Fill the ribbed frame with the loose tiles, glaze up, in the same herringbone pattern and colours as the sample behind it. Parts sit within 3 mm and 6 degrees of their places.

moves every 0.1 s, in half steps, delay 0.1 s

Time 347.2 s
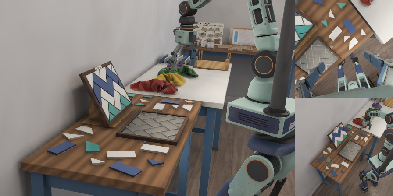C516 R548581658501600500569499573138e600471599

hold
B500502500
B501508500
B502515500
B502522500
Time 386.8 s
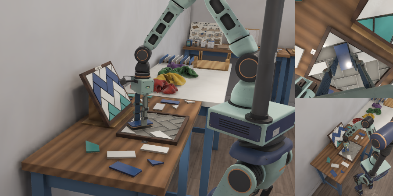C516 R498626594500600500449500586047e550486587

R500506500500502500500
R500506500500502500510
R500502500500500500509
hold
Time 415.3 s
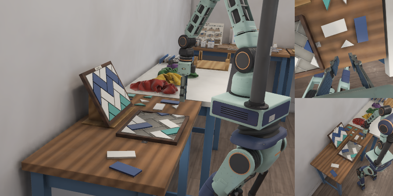C516 R552619670500600500525500597040e586477635

B513477500
B510482500
B507487500
B504493500
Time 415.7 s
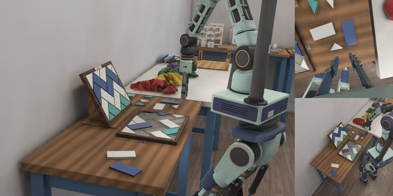C516 R554619681500600500525500597040e589477645

hold
hold
hold
hold
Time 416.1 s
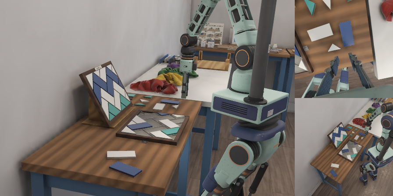C516 R555619682500600500525500597040e589477645

hold
R478526516500502500523
R452548537
R422542559500504500500
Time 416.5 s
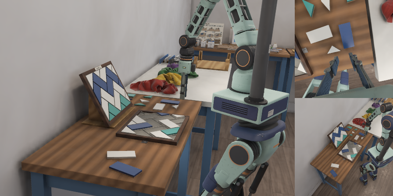C516 R548626687501600500526500597058e583481651

R408518569500506500500
R439504548
R480500517
hold
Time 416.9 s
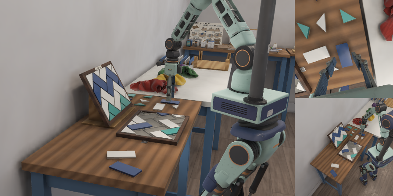C516 R537627695501600500529500596063e576488657

R501498498501500503500
hold
hold
R504514501
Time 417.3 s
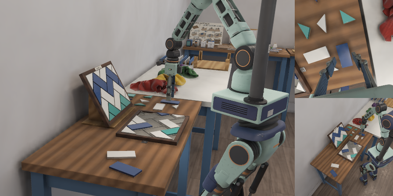C516 R537627695500600500529500596063e576488657

R504526501
R502524501
R499514502500500500480
hold
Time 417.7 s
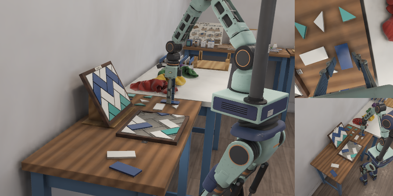C516 R537631695500600500529500596063e575490659

hold
hold
hold
hold
R501498498500500500493
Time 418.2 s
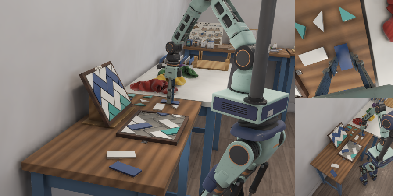C516 R538631695500600500529500596047e575490659

R499482496500500500504
R495462488500496500500
R481452460500486500500
R470456430500474500500
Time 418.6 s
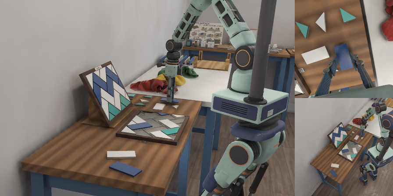C516 R537626693500600500526500597047e577486655

R459472405500466500500
R454488393500464500500
R452498388500462500500
R450500387500460500500
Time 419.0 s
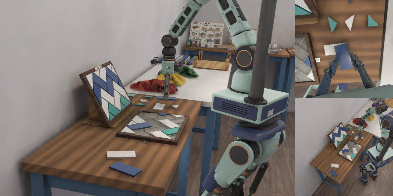C516 R527621672500600501501499600047e575482644

R450500387498460499500
R452500388498460499500
R455500391498462499500
R456500396500464500500
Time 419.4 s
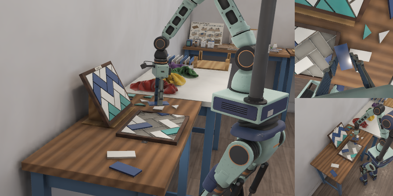C516 R515621645500600500467500594047e569482636

R461502412499470502500
R469504431497476501500
R481508460497486501500
R491512482500492500500
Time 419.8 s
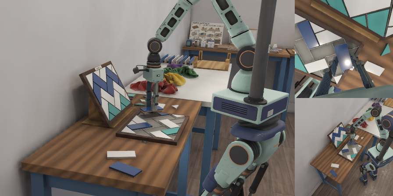C516 R509622630500600500451500587047e564483631

R497512495
R499510497
R500506500
hold
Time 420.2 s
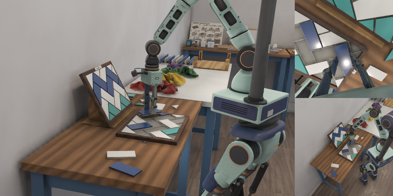C516 R508624629500600500449500586047e562485631

R500502500
hold
R500500500
hold
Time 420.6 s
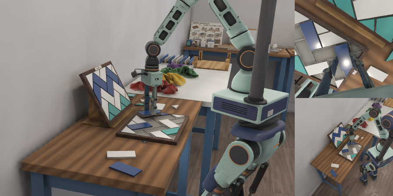C516 R508625629500600500449500586047e562485631

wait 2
R496502505
R495504509498502499500
R496504507
R499506504
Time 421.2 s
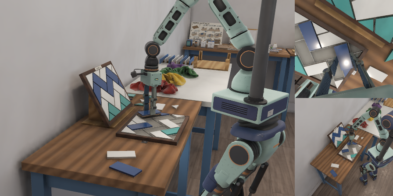C516 R508625630500600500450500587047e561486632

R500510500
R500512500
R500512500
R500512500500500500510
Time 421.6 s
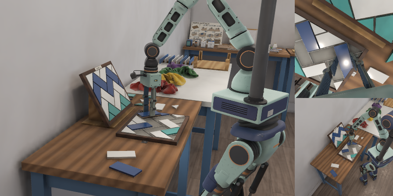C516 R508628630500600500450501587047e559487632

R500508500502500501509
R500502500
hold
R500496500
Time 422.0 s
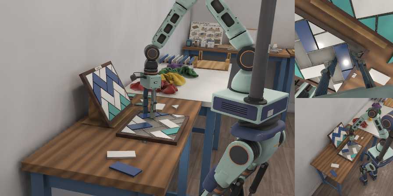C516 R507629630500600500450500587057e559487632

R499480504
R495464515500504500507
R485466548499512502500
R474478580498520499500
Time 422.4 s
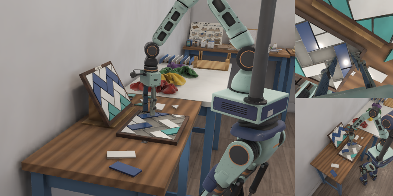C516 R507624632500600500452500588060e562485633

R465488609498526499500
R458496623500530500500
R459500630500532500500
R458502631500532500500
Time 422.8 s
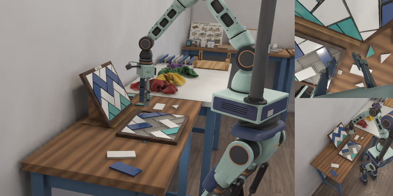C516 R498622660500600499474501597064e560491644

R459502630502530501500
R457500627501530503500
R457500629501532503500
R459504630502532501500
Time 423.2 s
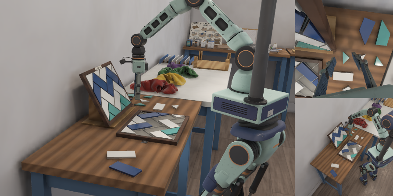C516 R490622685500600499494501600064e555504656

R457510629502532501500
R459516621501530503500
R467518603501524503500
R472518579502518501500
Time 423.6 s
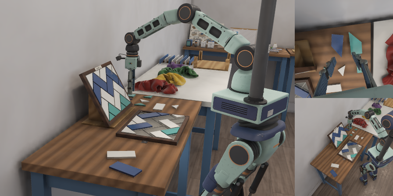C516 R482624712500600499517501598064e548526667

R483512547504512501500
R490508524503506503500
hold
hold
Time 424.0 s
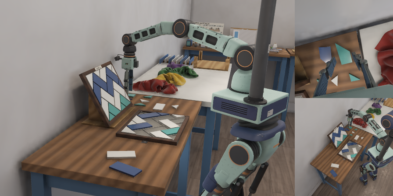C516 R479627720500600499525501597064e546535669

hold
hold
R504514501
R506526502
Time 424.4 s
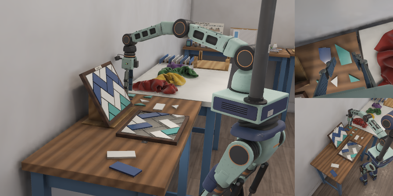C516 R479628721499600500525500597063e547535669

R506526502
R502514501500498500480
R500506500
hold
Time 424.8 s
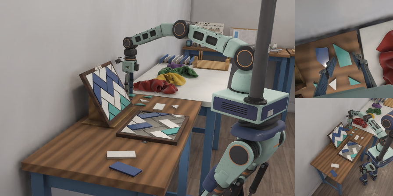C516 R479631721500600500524500597060e546536670

hold
R500500500500500500493
hold
R501496498
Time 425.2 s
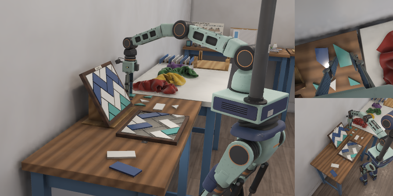C516 R479632721500600500524500597047e546536670

R502480494500504500504
R506462487500508500500
R523452461501526498500
R541456431501546498500
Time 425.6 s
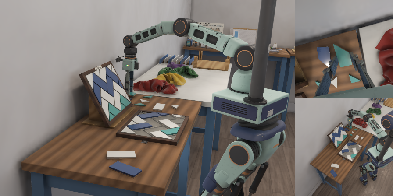C516 R481626719500600500529500596047e548526667

R556468404498562499500
R566486393498570499500
R570498388497574497500
R569500383497574497500
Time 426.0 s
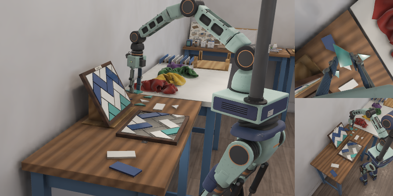C516 R495621695499600501575501566047e555501653

R568502387497572497500
R570502386497574497500
R567502389497574497500
R568502387499576497500
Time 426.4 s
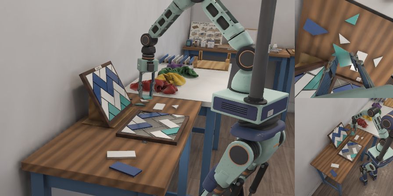C516 R509621671499600500599501517047e560487636

R568500387499576497500
R570500388499574497500
R570500388497574497500
R566500391497574497500
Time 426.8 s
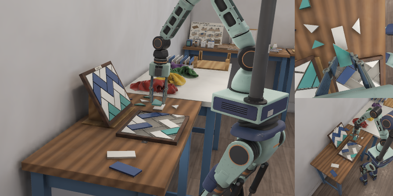C516 R522621649499600501595501468047e568479620

R566500391499574497500
R563500396499570497500
R553502412499558497500
R540504433499544497500
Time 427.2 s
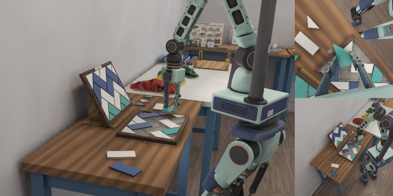C516 R537621624500600501562501422047e577474607

R524508459498528499500
R510512482498514499500
R504512495
R501510498
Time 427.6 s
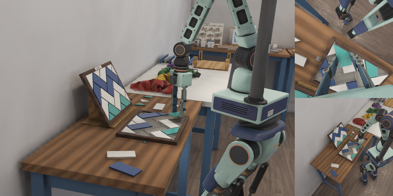C516 R540623619500600500550500414047e577474605

R500506500
R500504500
hold
hold
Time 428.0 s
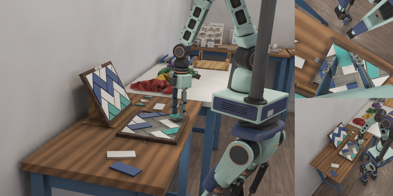C516 R541624619500600500550500414047e576475605

hold
R498506499
R501512498502502501500
R501514498
R503512499500500500500
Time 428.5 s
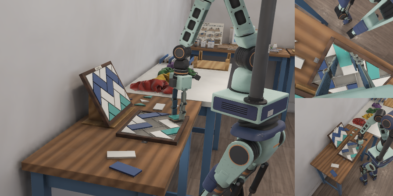C516 R541626618500600500550500413047e573476604

R500510500
R500508500500500500510
R500506500500500500508
hold
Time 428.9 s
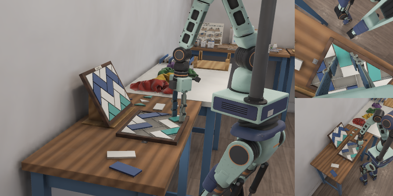C516 R541628618500600500550500413053e571477604

hold
R500496500
R499482504
R500466513500496500491
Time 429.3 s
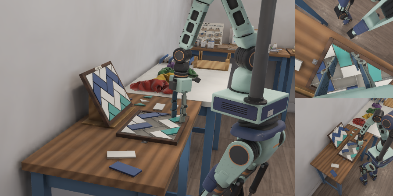C516 R541628618500600500550500413056e573476604

R501468542499484502500
R501480576500472500500
R499492602500462500500
R499498613500458500500
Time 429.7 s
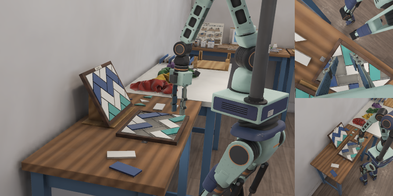C516 R541622630500600500563500422047e577474612

R501500620500456500500
R501502622502454501500
R501508620502454501500
R503514610502458501500
